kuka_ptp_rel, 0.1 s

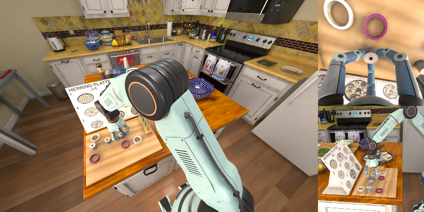R joints -25 28 96 -5 49 -46, 459 216 39, -1 -1 -100, 28 96 -1, 30, tips 0 -23 146, 20 12 146, -20 11 146. Torso joints 276. Base. Camera 45 172 616, 64 -33 -70, -47 -89 0

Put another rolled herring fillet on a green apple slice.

GRIP(15.3)
